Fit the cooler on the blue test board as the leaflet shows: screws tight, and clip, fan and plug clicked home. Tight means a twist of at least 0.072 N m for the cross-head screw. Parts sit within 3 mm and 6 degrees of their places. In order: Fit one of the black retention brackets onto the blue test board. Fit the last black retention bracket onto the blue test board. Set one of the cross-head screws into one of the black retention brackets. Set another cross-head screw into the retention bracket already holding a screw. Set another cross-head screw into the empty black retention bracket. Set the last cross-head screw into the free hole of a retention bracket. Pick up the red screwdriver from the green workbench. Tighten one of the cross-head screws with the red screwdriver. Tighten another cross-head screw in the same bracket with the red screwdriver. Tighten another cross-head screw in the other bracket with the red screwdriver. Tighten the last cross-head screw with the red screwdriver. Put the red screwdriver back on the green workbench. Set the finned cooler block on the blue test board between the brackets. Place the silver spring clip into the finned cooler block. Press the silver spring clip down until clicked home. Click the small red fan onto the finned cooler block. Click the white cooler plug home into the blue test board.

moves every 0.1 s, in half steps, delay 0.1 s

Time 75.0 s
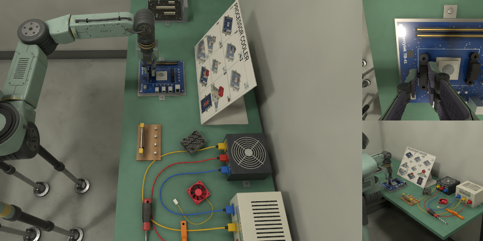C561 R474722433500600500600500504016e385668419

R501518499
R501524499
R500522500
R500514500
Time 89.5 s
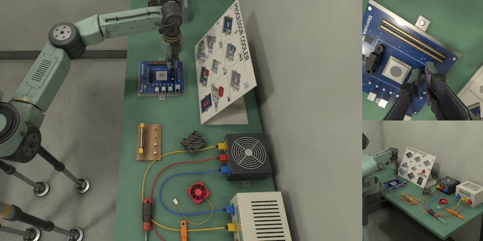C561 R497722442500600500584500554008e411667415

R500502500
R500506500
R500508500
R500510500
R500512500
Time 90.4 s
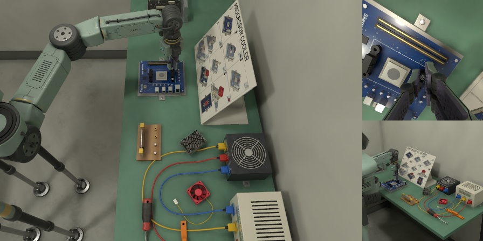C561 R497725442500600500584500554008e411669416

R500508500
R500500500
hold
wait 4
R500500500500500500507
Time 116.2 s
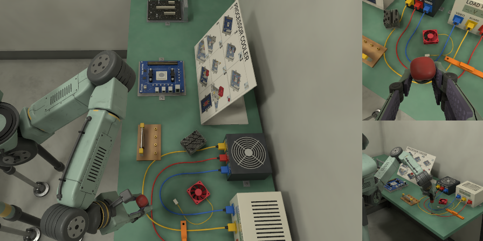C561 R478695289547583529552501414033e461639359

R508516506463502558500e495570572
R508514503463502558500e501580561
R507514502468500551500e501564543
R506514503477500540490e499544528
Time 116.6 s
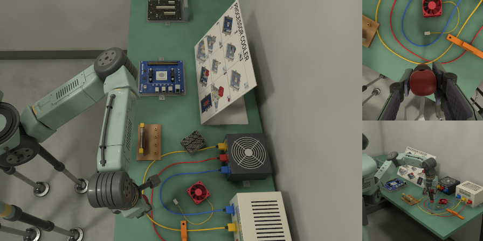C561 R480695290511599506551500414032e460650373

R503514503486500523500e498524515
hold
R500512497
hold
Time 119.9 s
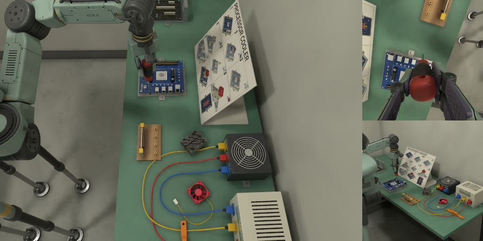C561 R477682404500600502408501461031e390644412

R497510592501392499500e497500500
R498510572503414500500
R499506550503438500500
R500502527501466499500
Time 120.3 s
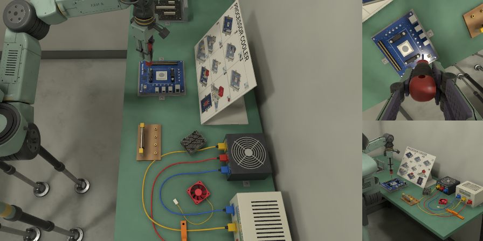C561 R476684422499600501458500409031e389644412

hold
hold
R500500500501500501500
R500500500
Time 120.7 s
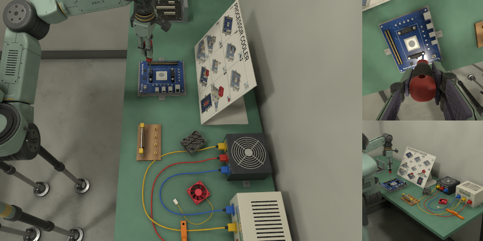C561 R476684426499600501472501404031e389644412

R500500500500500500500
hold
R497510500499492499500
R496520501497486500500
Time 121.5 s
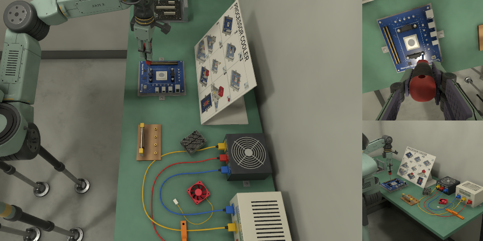C561 R475688426499600501477500403031e388646413

R500508500500610500500
R500506500500616500500e501528510
R500506500500616500500
R501506501500616500500e502524509
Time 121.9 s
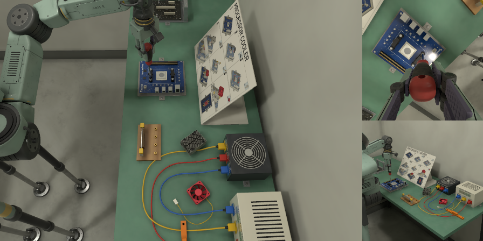C561 R475688426500600502420501440031e388650415

R501504501500616500500e497508503
R500504500500616500500e497498500
R500504500500614500500e496504501
R500504500500616500500e500508503
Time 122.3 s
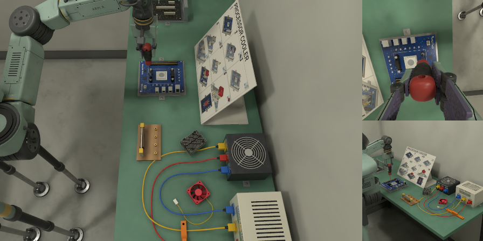C561 R475688426501600501402501518031e388652415

R500504500500618500500e497498500
R500506500500618500500e499504501
R500506500500614500500e501512504
R501504501500614500500e500500500
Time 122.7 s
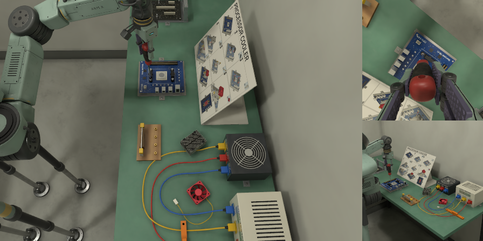C561 R475688426502600501446500584031e388653415

R501504501500614500500e499496499
R500504500500618500500e501506501
R500504500500616500500e499496499
R500504500500614500500e501496499
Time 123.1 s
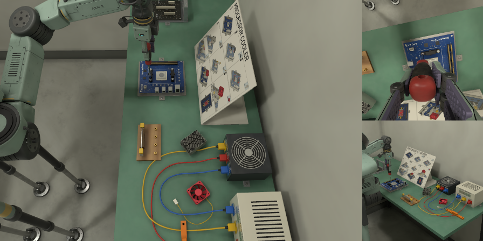C561 R475688426501600499525500597031e388653416

R500504500500614500500e506510503
R500504500500618500500e503498500
R501504501500616500500e501494499
R500504500500618500500
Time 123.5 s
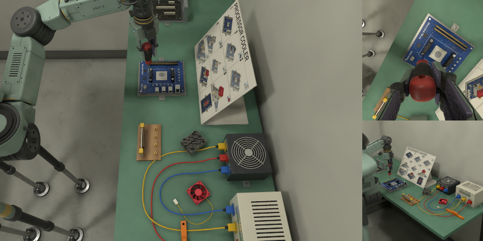C561 R475688426500600499588500548031e389653416

R501504499500616500500e506502500
R503504500500616500500e500492497
R500504500500616500500e503500500
R500504500500618500500e507514505
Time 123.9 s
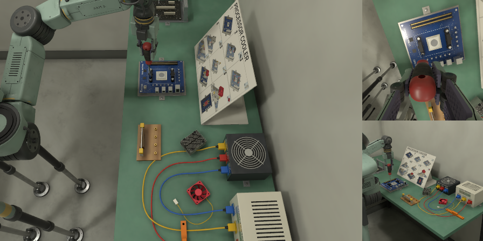C561 R475689426499600499595500469031e389652415

R500504500500616500500e504514504
R501504501499608501500e500492497
R501504501500570500500
R500504500500528500500
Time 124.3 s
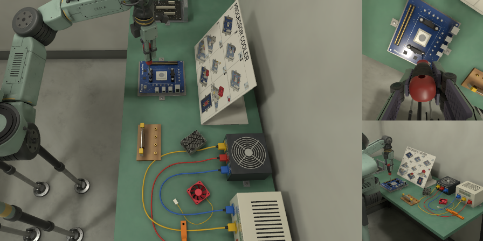C561 R475689426499600500542500409031e390653416

hold
hold
R500496500
R500488500500492500500
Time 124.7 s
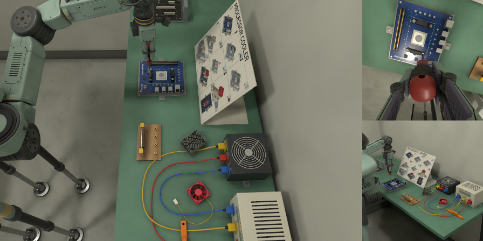C561 R475689426499600500531500405031e390653415

R500486500500452500500e500482494
R500492500500406500500e498474491
R500498500500384500500e495474491
R500500500500378500500e493474490
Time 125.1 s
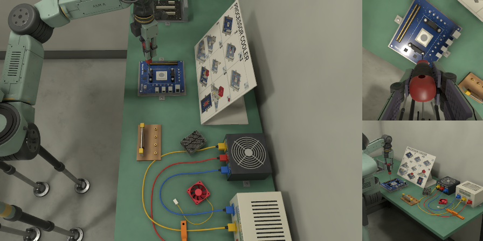C561 R475687426499600500568500426031e389650414

R500498500500378500500e493472490
R500500500500378500500e496494498
R500500500499380499500
R500502500499378499500
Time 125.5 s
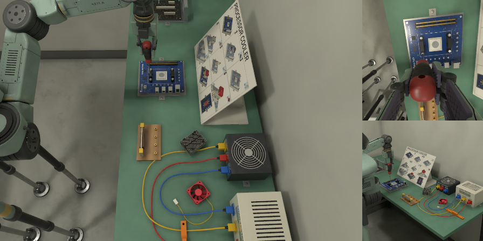C561 R475687426500600499600500504031e388645413

R500498500500378500500e497500500
R500498500500378500500
R500500500500380500500e497502500
R500500500500378500500
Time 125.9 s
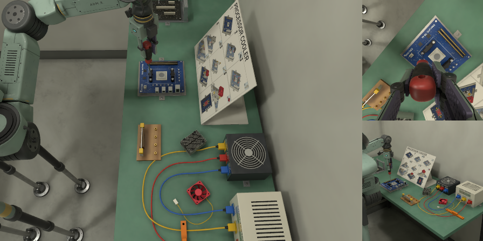C561 R475687426501600499561500579031e387646413

R499500499499378501500e500500500
R500500500499378501500e501502501
R500500500500378500500
R500500500500378500500e499504501
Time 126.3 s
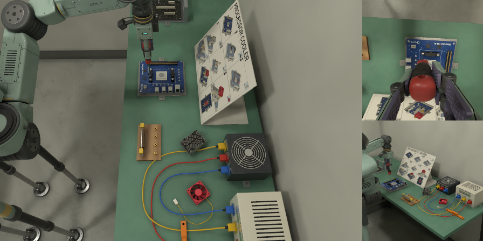C561 R475687426501600500479501598031e387645413

R500498500500378500500
R500500500500376500500e503508503
R500500500500378500500
R501500499500378500500
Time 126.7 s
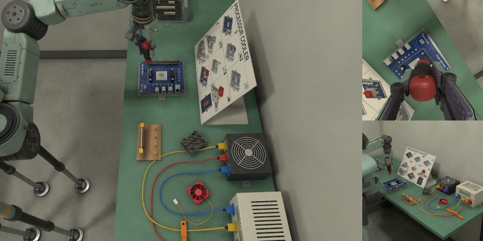C561 R475687426501600501411500546031e387645413

R500498500500380500500e503500500
R500500500500386500500
R500510500500428500500
R500514500500480500500
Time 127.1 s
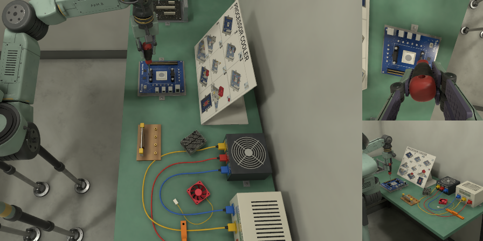C561 R475687426500600501405500468031e388645413

R500512500500542500500
R500504500500592500500e498520507
R500504500500618500500e496512504
R500504500500622500500
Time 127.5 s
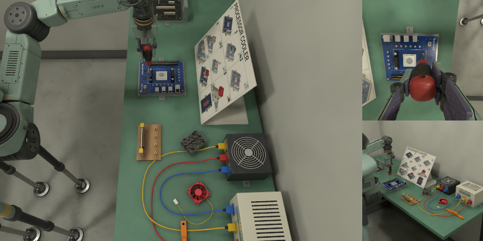C561 R475689426500600501400500504031e388648414

R500504500500624500500e500524508
R500504500500624500500
R500504500500622500500e502526509
R500504500500622500500e500508503
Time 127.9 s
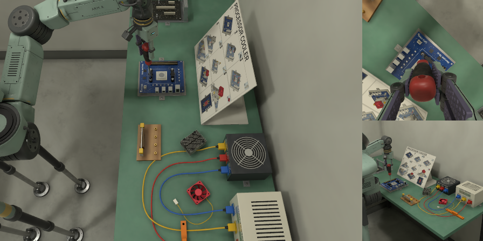C561 R475689426501600501439500579031e388652415

R501504501500624500500e497500500
R501504501500622500500e501506501
R501504501500622500500e499496499
R500504500500624500500e499496499
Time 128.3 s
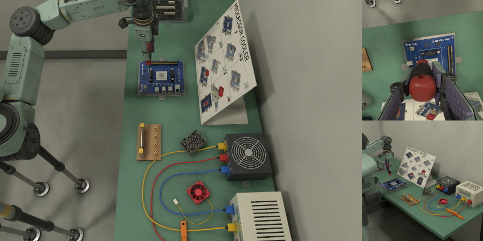C561 R475689426501600500521500598031e388653416

R500504500499624499500e503508503
R500504500500622500500e500500500
R501504501500622500500e501496499
R500504500500624500500
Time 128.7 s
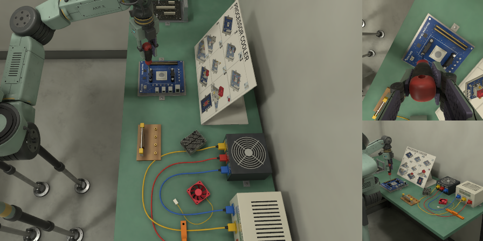C561 R475689426500600499588500547031e389653415

R501504501500622500500e503500500
R501504501500622500500e500492497
R500504500500624500500e501504501
R500504500500622500500e500500500
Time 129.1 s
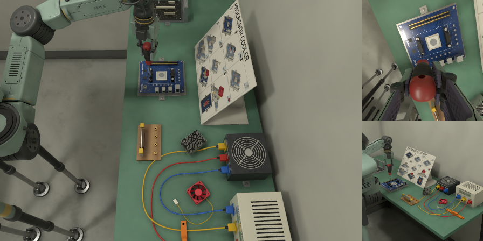C561 R475689426499600499593500463031e389652415

R500504500500622500500e499494499
R500502500500614500500
R500496500500574500500e504504502
R501488501499520501500
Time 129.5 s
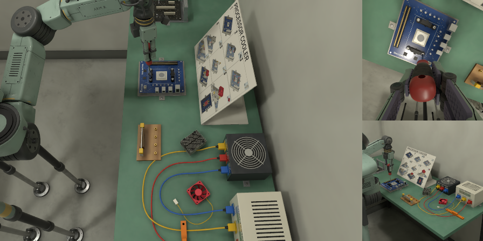C561 R475689426499600500536501407031e390653415

R500486500500458500500
R500492500500408500500e496480493
R500498500500382500500e492474491
R500498500500380500500e491472490
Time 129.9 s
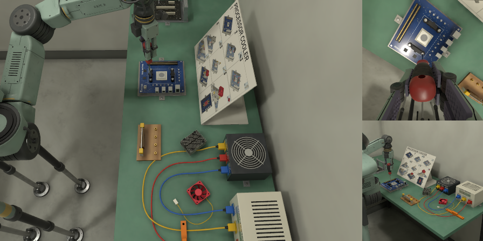C561 R475687426499600499568500427031e390651415

R500498500500380500500
R500500500500380500500
R500500500500380500500
R500500500500380500500e494498500
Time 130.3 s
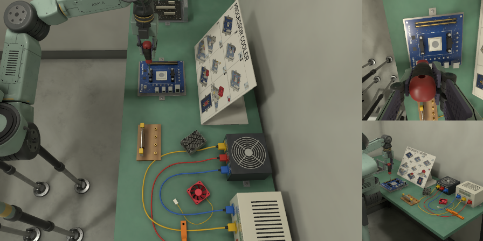C561 R475687426500600498600500504031e389646413

R500500500500378500500
R500500500500378500500
R499500499500378500500e496502501
R499500499500380500500
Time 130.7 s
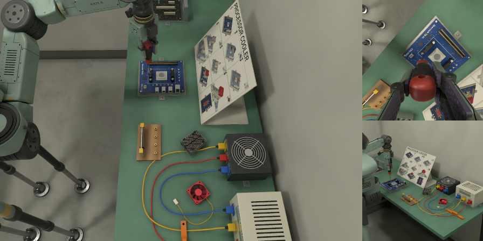C561 R475687426501600499560500580031e387645413

R500500500500380500500e500508503
R500498500500378500500
R500500500500378500500e499504501
R500500500500380500500
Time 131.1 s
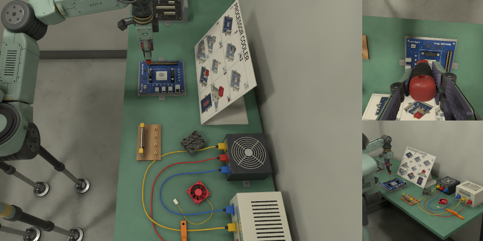C561 R475687426501600500479500598031e387646413

R500500500500378500500e500502500
R500498500500378500500e501504501
R500500500499376499500
R500500500499378499500e503500500
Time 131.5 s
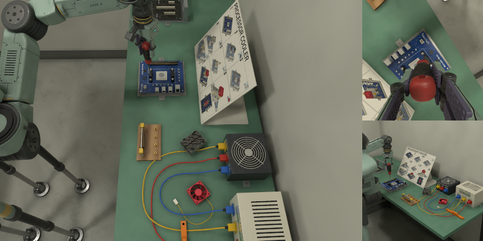C561 R475687426501600501412500547031e387646413

R500500500500380500500
R501500499500388500500e504498499
R500498500500426500500
R500500500500470500500
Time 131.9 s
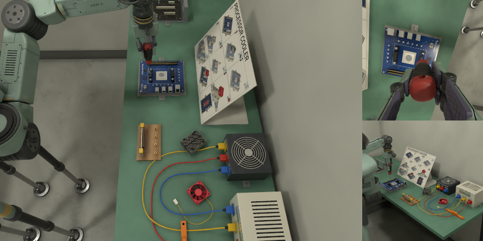C561 R475687426500600502405501468031e388645413

hold
R500500500
hold
R499506501
R500514500500508500500
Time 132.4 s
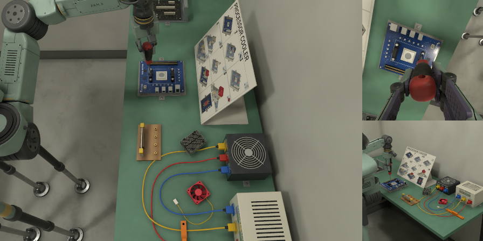C561 R475687426500600502407500463031e388645413

R500514500500548500500
R500506500500592500500
R500504500500616500500e499532511
R500504500500622500500
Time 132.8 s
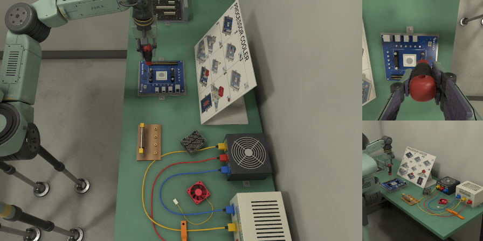C561 R475689426500600502400500504031e388649414

R500504500500624500500e502526509
R500504500500624500500e500508503
R500504500500624500500e499494499
R500504500500624500500
